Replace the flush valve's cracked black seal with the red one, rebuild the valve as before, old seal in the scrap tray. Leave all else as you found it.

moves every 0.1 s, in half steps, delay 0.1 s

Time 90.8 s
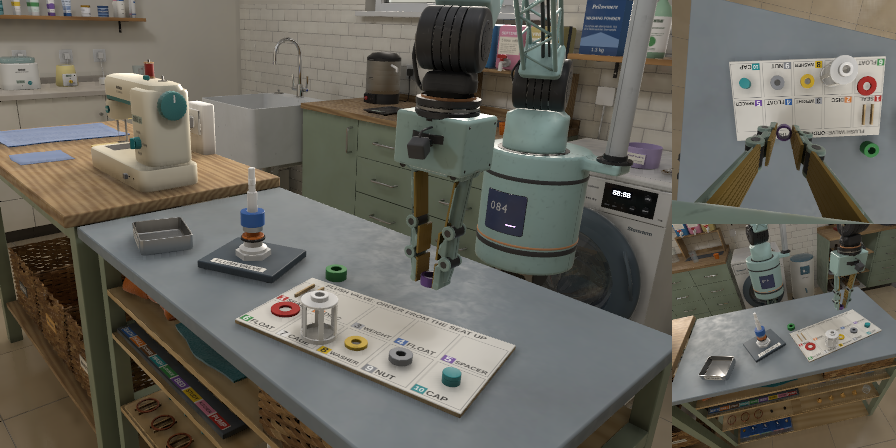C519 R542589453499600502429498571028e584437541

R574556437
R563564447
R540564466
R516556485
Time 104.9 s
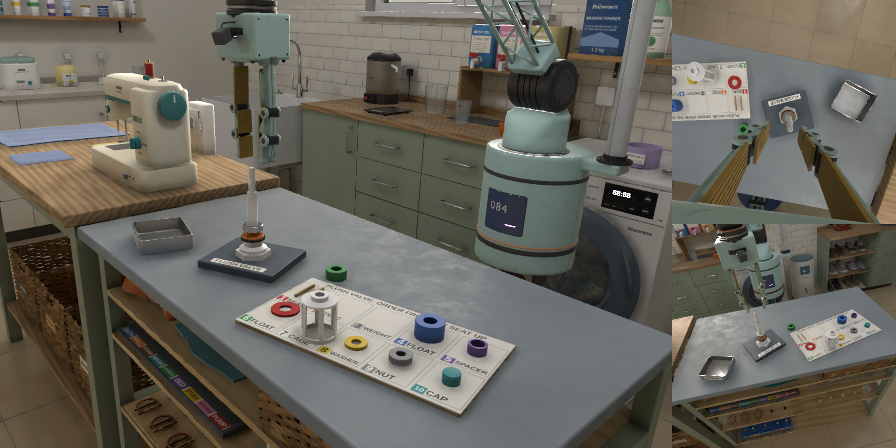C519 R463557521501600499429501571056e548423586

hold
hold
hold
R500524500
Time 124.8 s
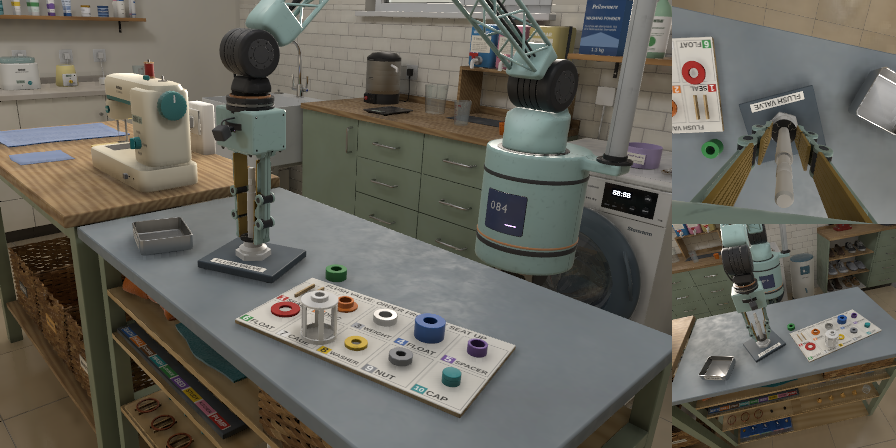C519 R461597522500600500429500571045e536440578

R500432500
R500426500
R500426500
R500430500
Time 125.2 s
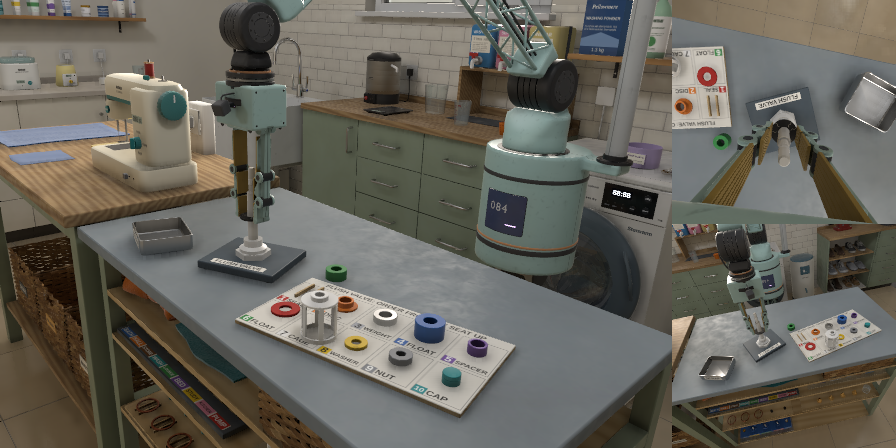C519 R461585522499600500429500571045e540434581

R500432500
R500432500
R500432500
R500436500
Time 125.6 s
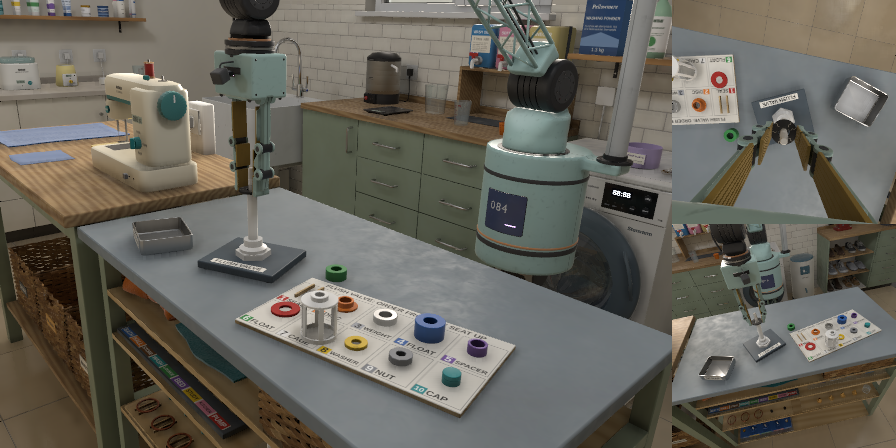C519 R461571522499600500429500571045e544428584

R500448500
R497448502
R487446506502502499500
R462454518502506499500
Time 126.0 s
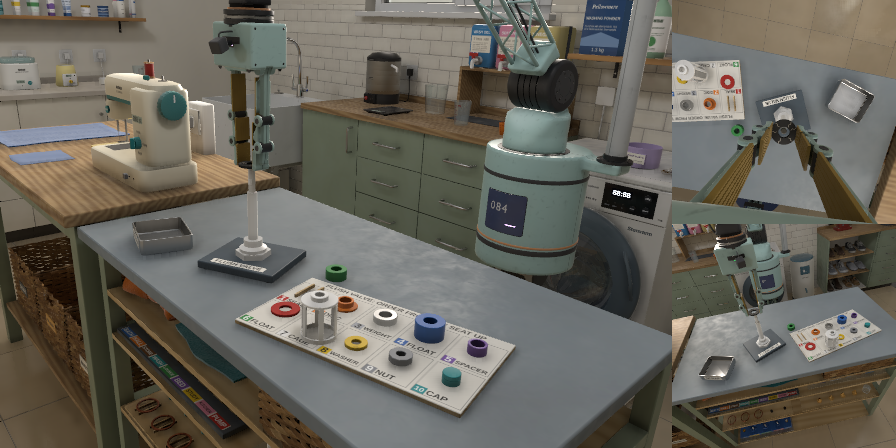C519 R461559523499600500429499571045e547424586

R433474529499512498500
R411502539499514498500
R401522546500516500500
R401548546501518502500
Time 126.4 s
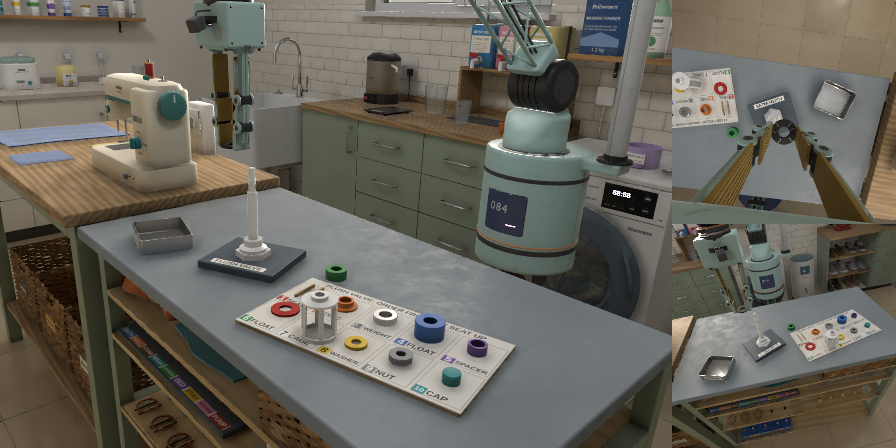C519 R449552528500600500434500576045e541427589

R404564544499518503500
R408572541501518504500
R409574540501516504500
R411576539499516506500
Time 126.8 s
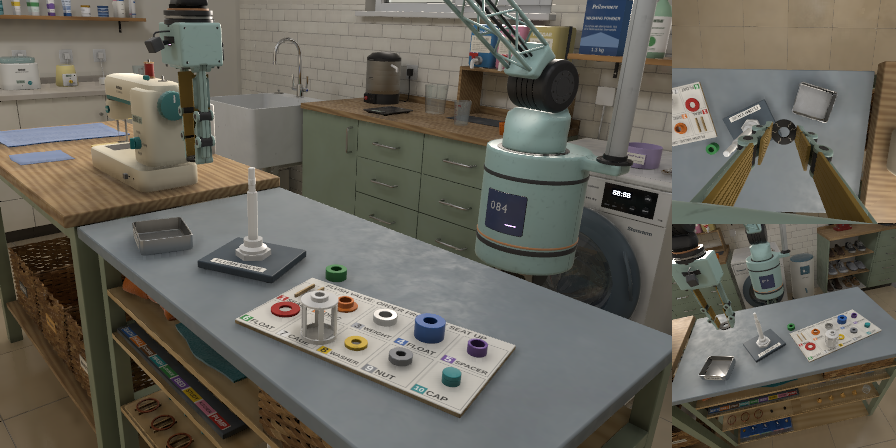C519 R430563537502600501444501583045e526441592

R414580540498516504500
R425586535498516504500
R439594528501512504500
R463586517501506504500
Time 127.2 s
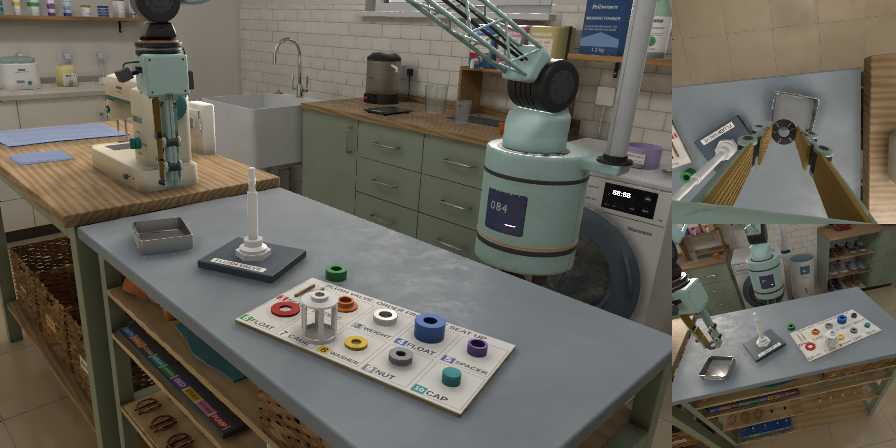C519 R413578545502600500454501589045e513458594

R484568508501502504500
R497538502
hold
hold
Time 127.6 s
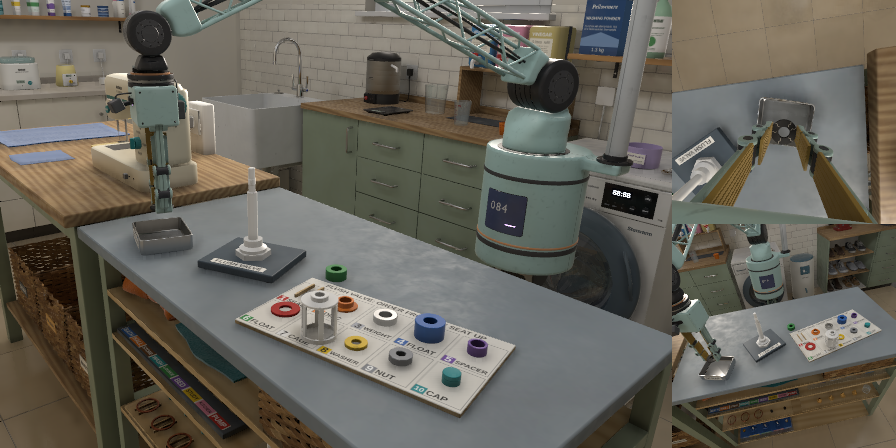C519 R408592547500600500457500590045e508467594

hold
R497520499
R496540498
R496564498
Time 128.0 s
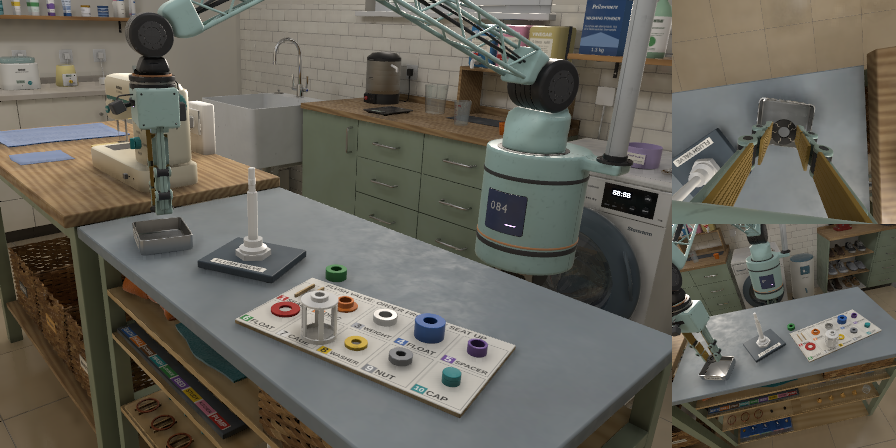C519 R408593547500600500457500590045e508467594

R497568499
R500558500
R500540500
R500524500
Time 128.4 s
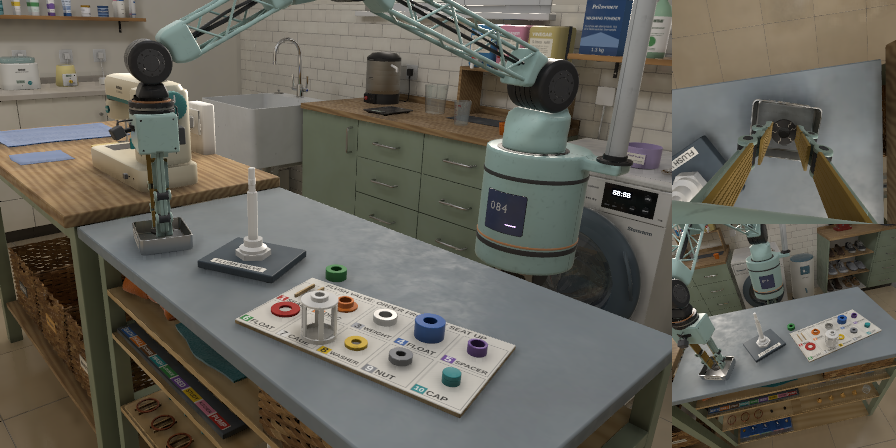C519 R408606547501600501457500590045e505474593

R500520500
R500512500
hold
R500500500
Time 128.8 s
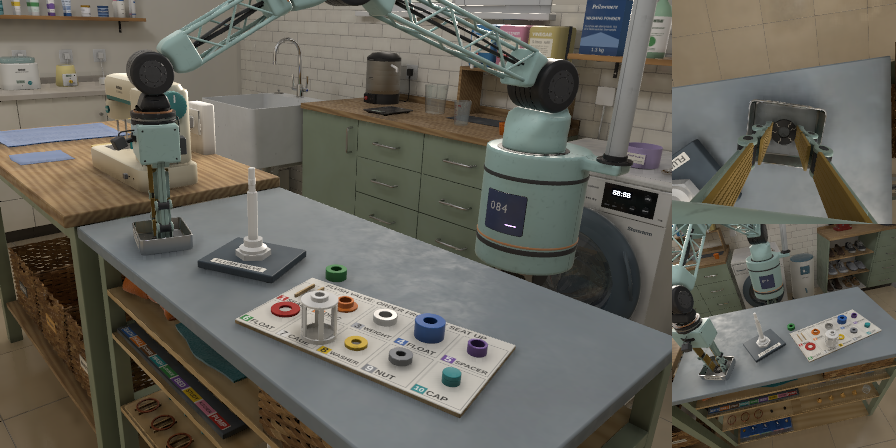C519 R408610547500600500457500590045e505476592

hold
R500500500500500500514
hold
hold
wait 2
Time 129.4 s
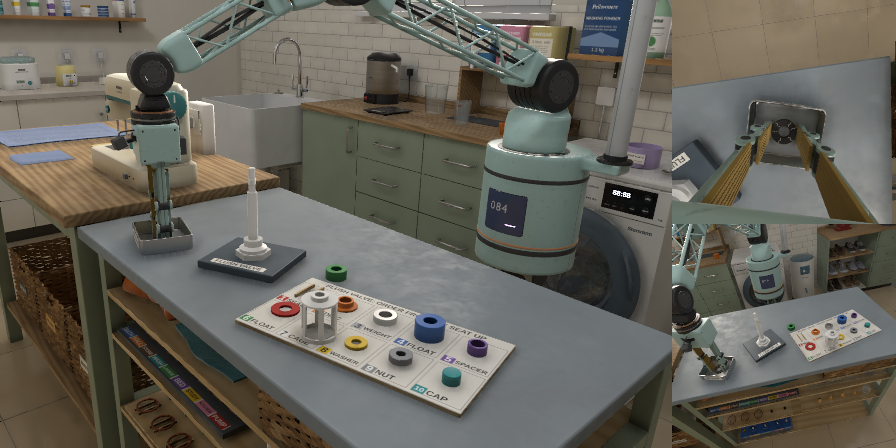C519 R408610547500600500457500590057e505476592

hold
R500496500
R500478500
R503454498500500500507
R513426487500498500500
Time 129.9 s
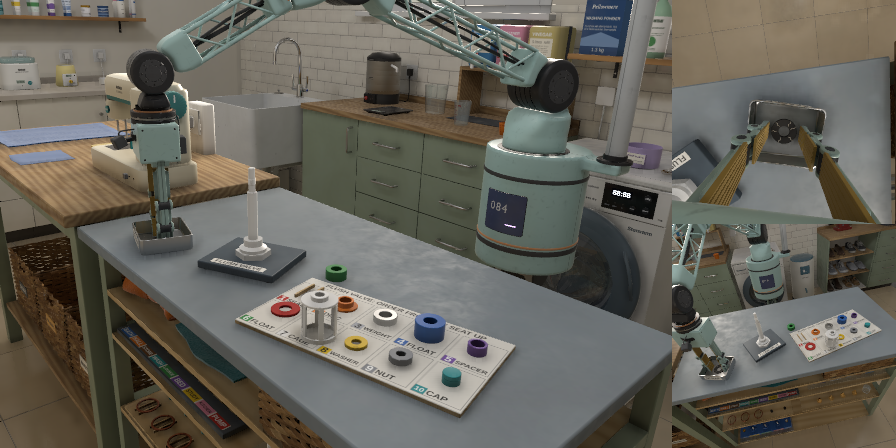C519 R408609547500600500457500590059e505475592

R526412474500496500500
R539404460500494500500
R546408453502492499500
R548412449501492497500
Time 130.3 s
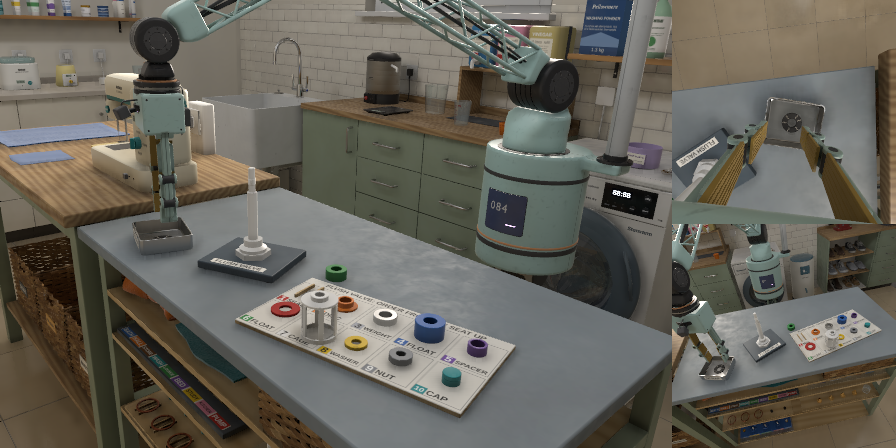C519 R412592542499600500454500589066e511463591

R550414448501492497500
R548412449501492497500
R551414447501492497500
R554420443501494497500
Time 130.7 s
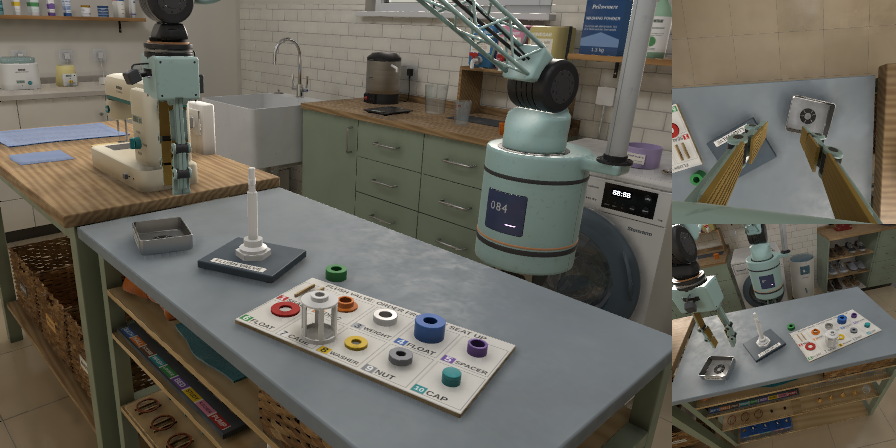C519 R422574532499600500449499586066e521452587

R559428440501494497500
R565446431501492497500
R570466425501492497500
R577486421499492498500
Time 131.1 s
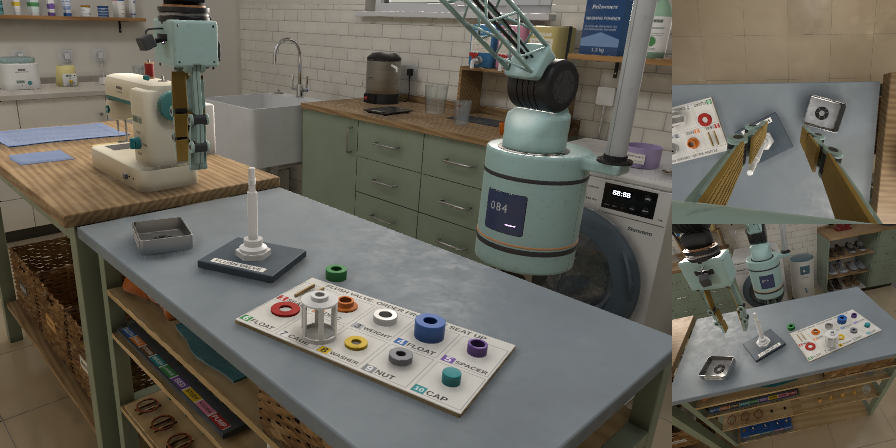C519 R434559519499600500445499584066e530444582

R577498421499492498500
R577504421499492498500
R576508419499492498500
R577526423499492498500
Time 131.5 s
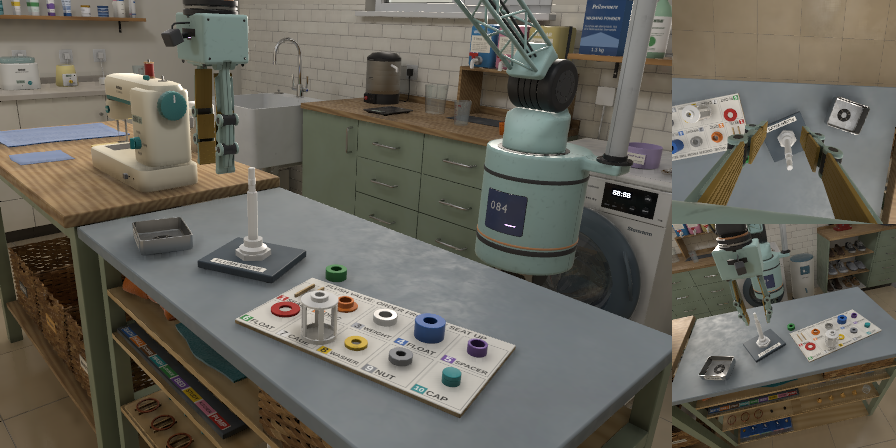C519 R450557503499600500440499580066e539440574

R570544428499492498500
R563564435499492498500
R557576441499492498500
R555582445499494498500
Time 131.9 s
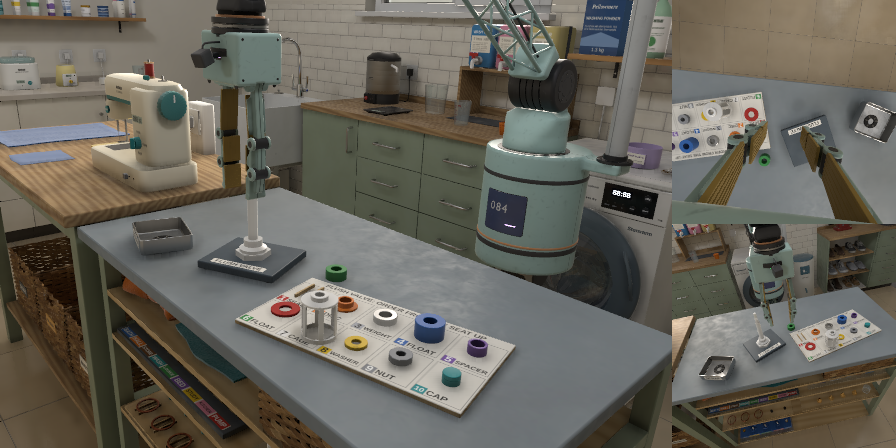C519 R464565487499600501436499577066e545442564

R552584444499494498500
R550582445497492499500
R551584450497492499500
R542592458497494499500
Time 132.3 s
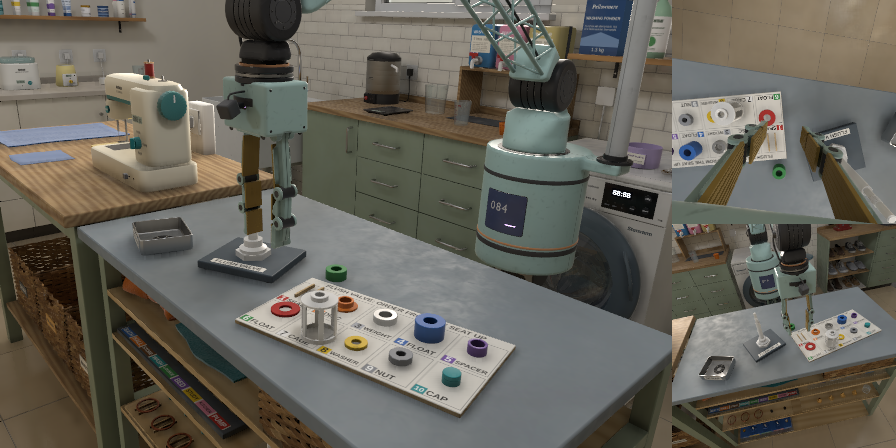C519 R475582476500600501432499573066e548450555

R531594467
R518580481497498499500
R509558492
R501528497
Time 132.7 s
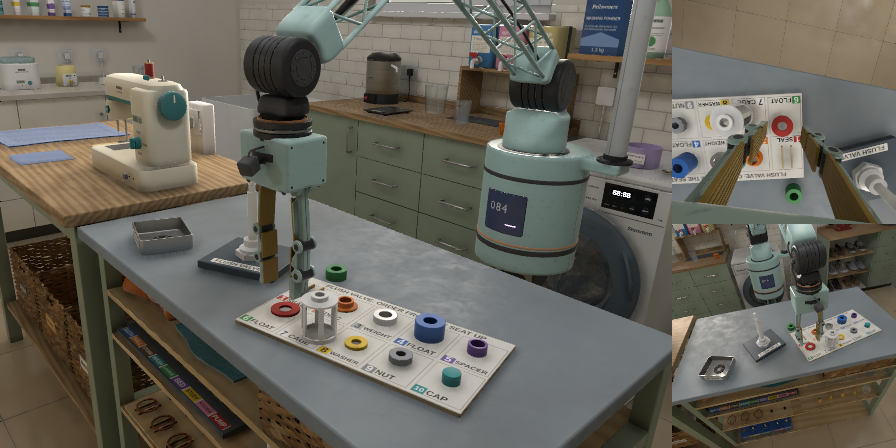C519 R482601469500600501430499571066e549459547

R498512501
hold
hold
R500510500
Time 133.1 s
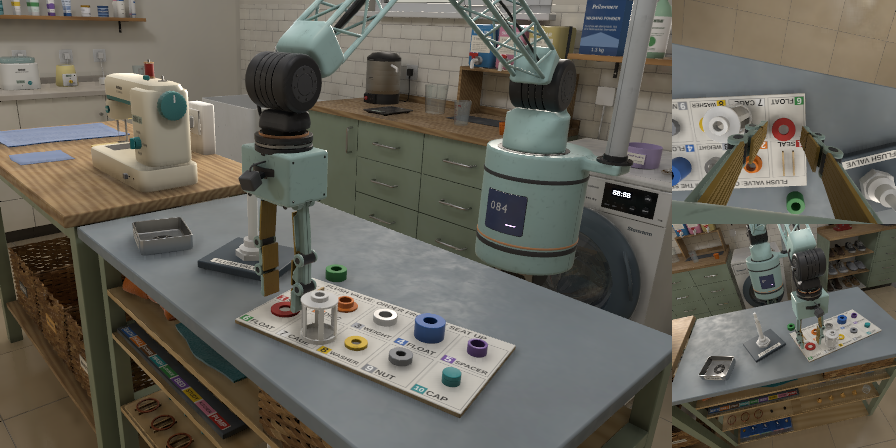C519 R482605469500600500430500571066e548461546

R503518501
R503522501
R501516502
R500508500
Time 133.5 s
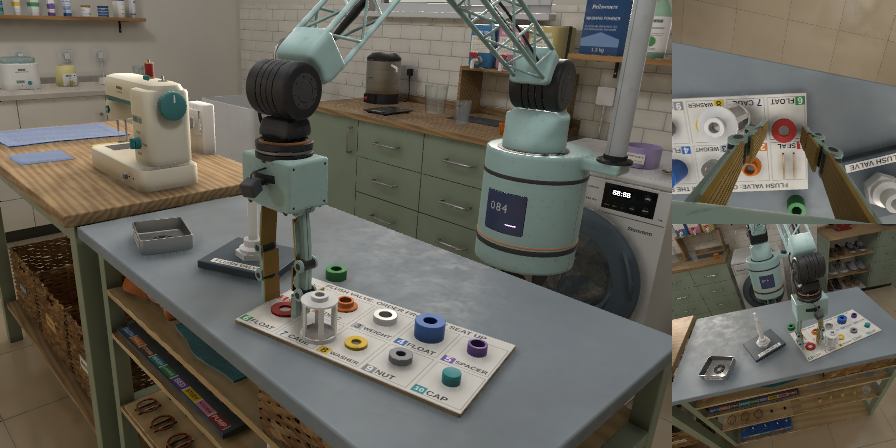C519 R482608469500600500430500571066e548462546

hold
hold
R500498500500500500470
hold
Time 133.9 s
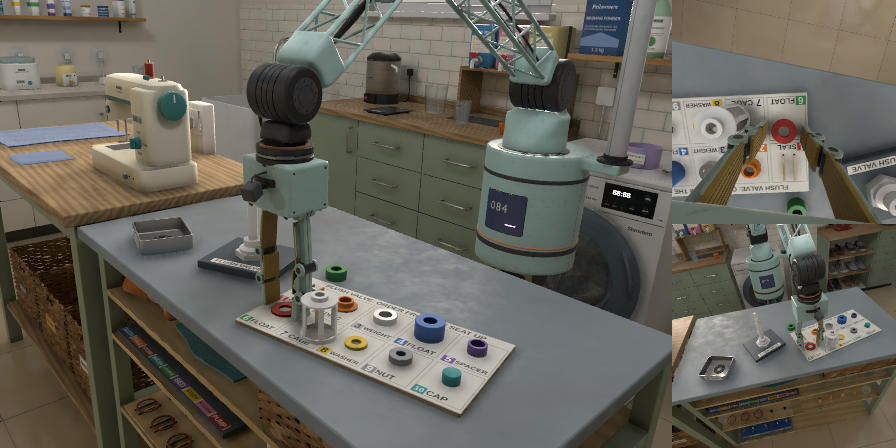C519 R482609469500600500430500571066e548463546

hold
hold
hold
hold
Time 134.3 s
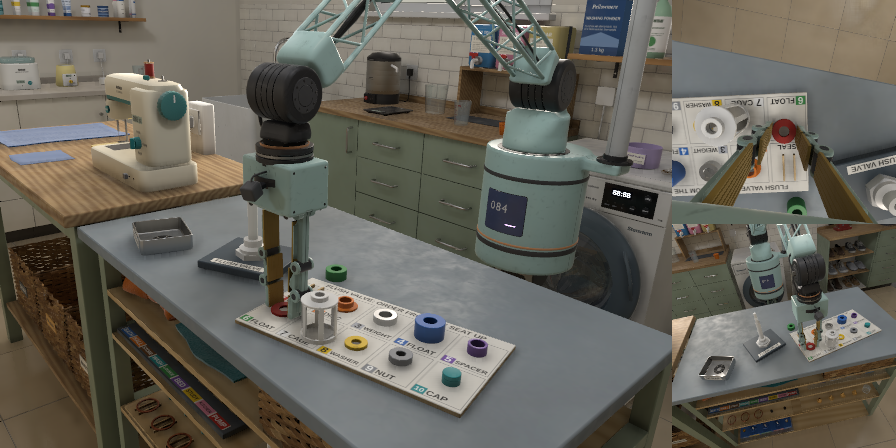C519 R483609469500600500430500571044e548463546

hold
hold
hold
R498480501
R497456502
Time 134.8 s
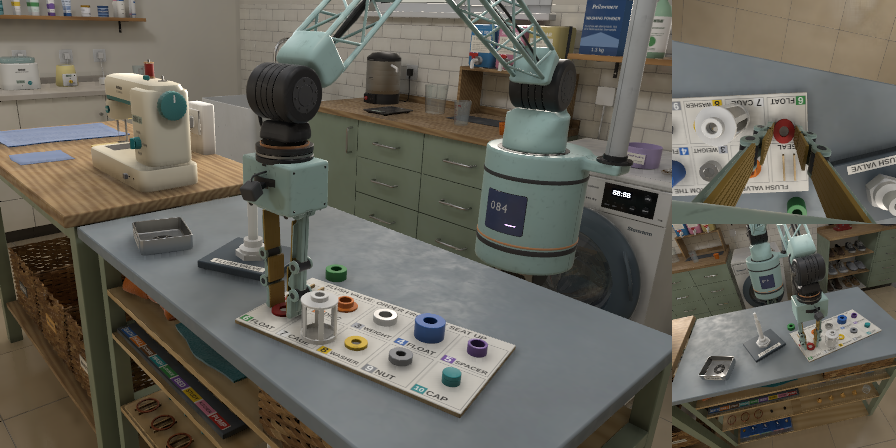C519 R483609469500600500430500571040e548463546

R493426514
R488414529
R483408547
R480408556
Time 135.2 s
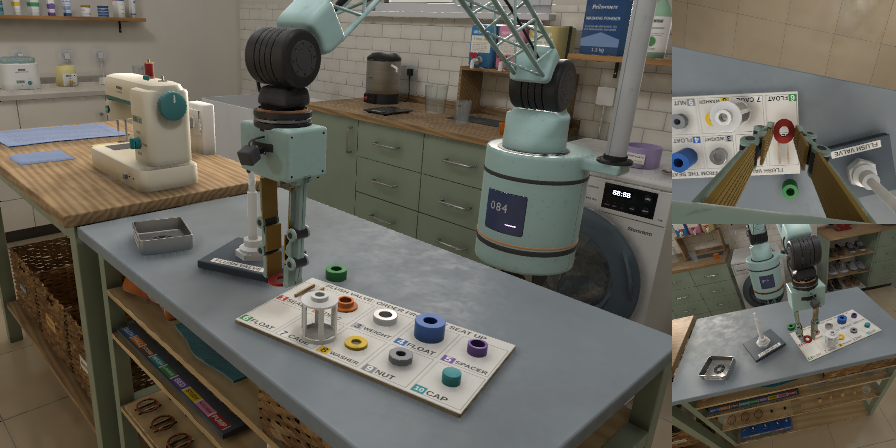C519 R481594473499600499430500571040e549454550

R476414561
R474414562
R476414561
R476414561
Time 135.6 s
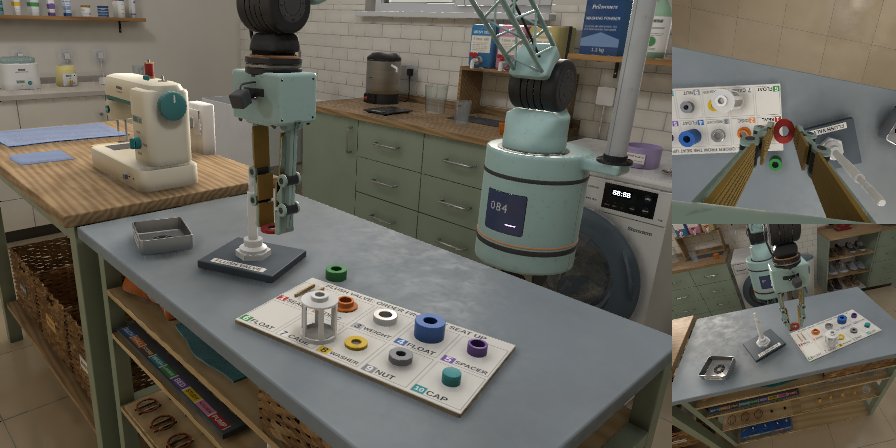C519 R476576485500600499430501571040e550441561

R473418568
R469428573
R466444582
R464462591
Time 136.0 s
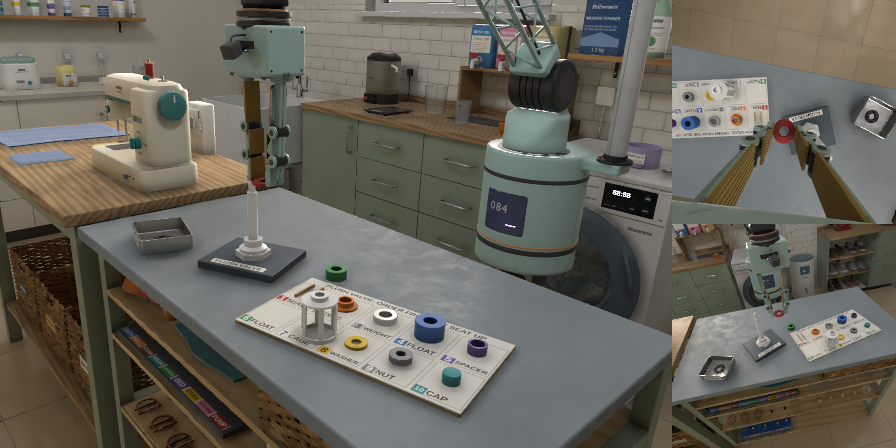C519 R470559499500600499430501571040e551430572

R461482597
R462496595
R471510569
R482518543
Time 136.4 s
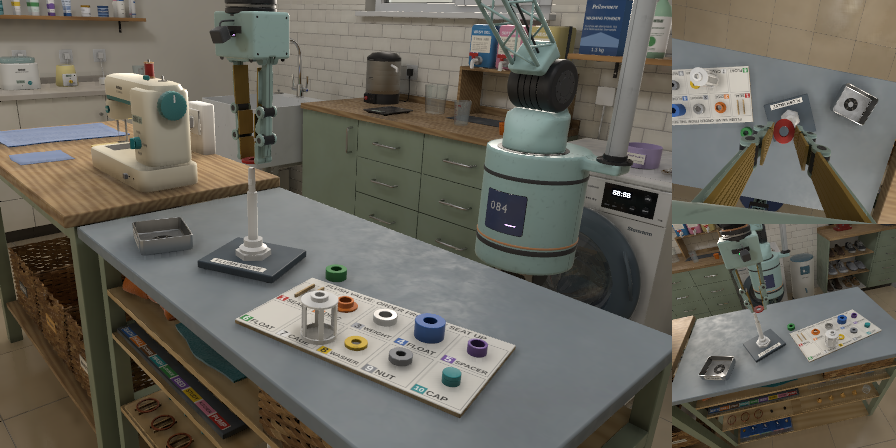C519 R463556519501600499430501571040e549424584

R492516520
hold
hold
hold
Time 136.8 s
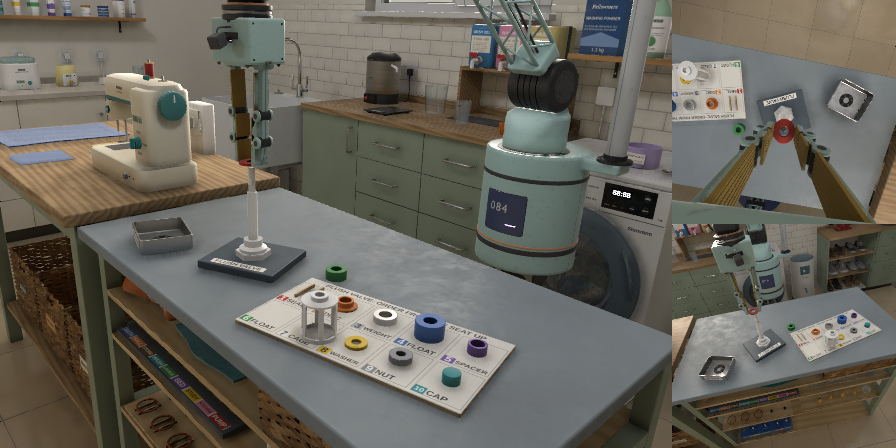C519 R461558523500600500430500571040e547424587

R502522499
R502542499
R499560498
R499558498
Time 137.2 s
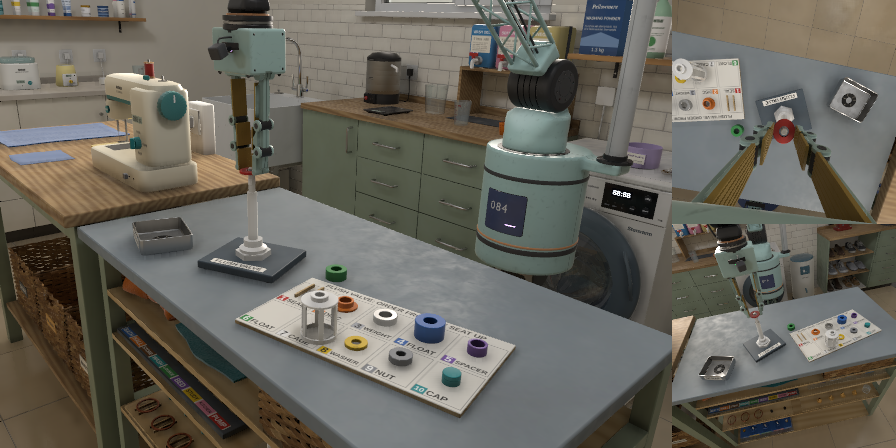C519 R461564522501600500430500571041e546425585

R500560500
R500564500
R501562502
R505566497
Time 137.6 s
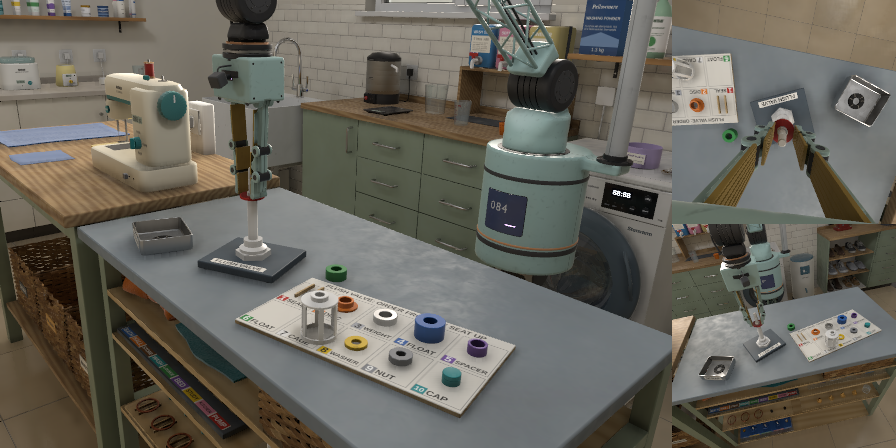C519 R461576523500600500430500571036e542430583

R503570498
R502568499
R500564500
R500558500
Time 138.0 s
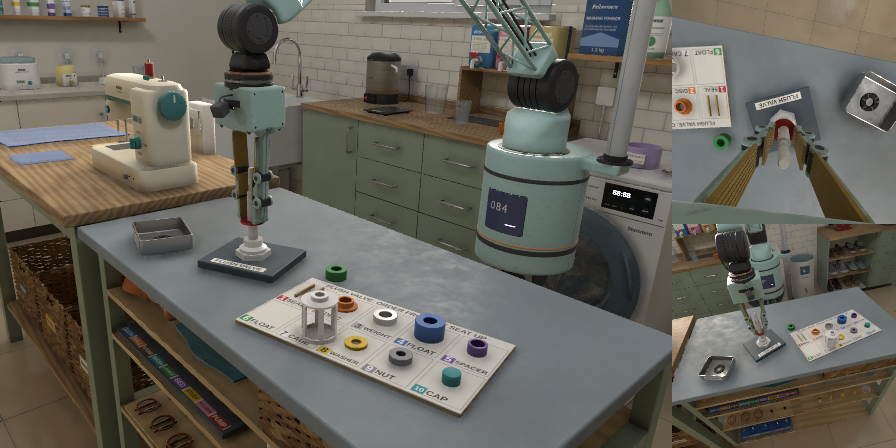C519 R461589522500600500430500571036e539436580

R502540499
hold
hold
R500502500
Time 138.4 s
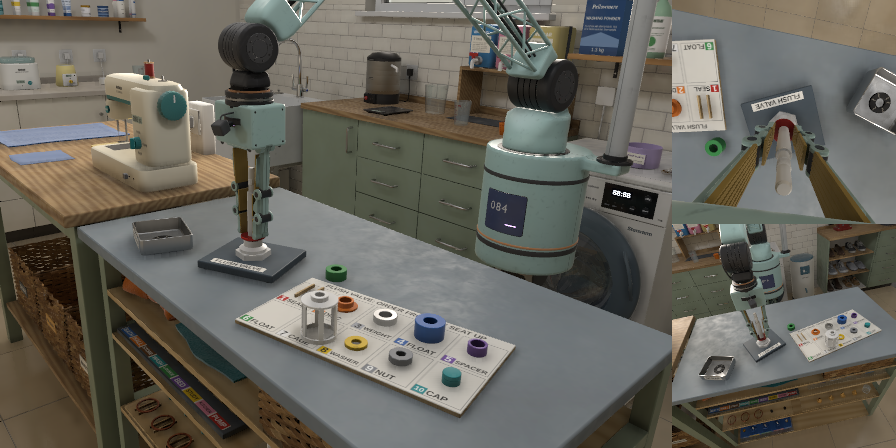C519 R461595522500600500430500571036e536440578

R500492500
R500470500
R500440500
R500410500
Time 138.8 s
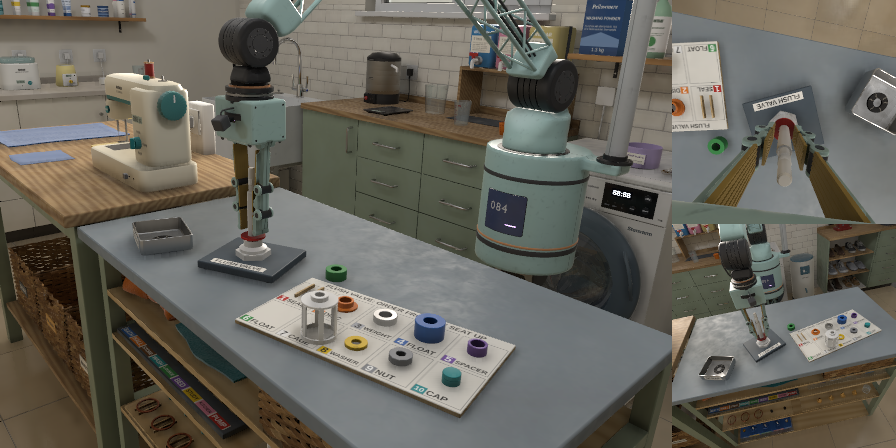C519 R461592522500600500430500571036e537438579

R500394500
R500386500
R501388497502500499510
R507390493
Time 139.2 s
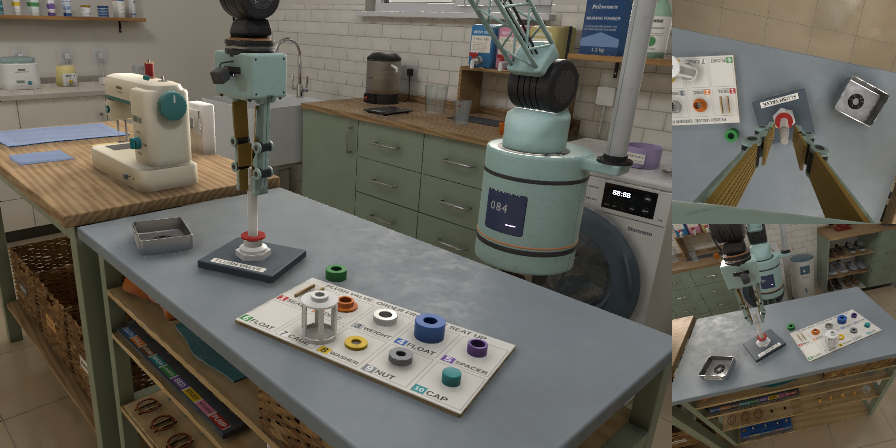C519 R461570522500600500430500571036e543429584

R522404479
R547440452
R567482430
R576518419
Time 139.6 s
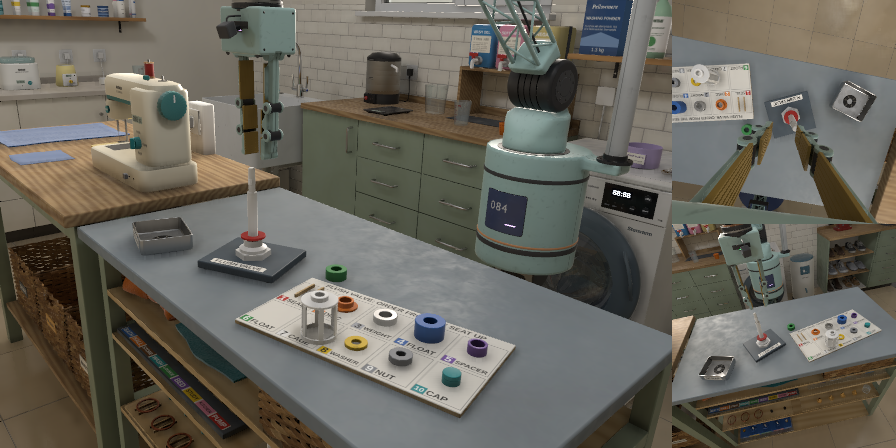C519 R468554516500600500430500571046e551421585

R574538423
R568556429
R564566434
R563572435
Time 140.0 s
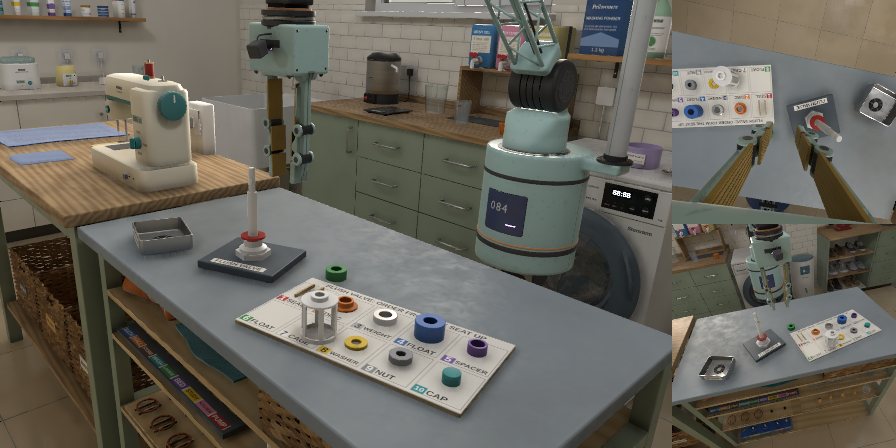C519 R482562500500600501430499571046e557423575

R563572435
R563568435
R564570434
R563570435
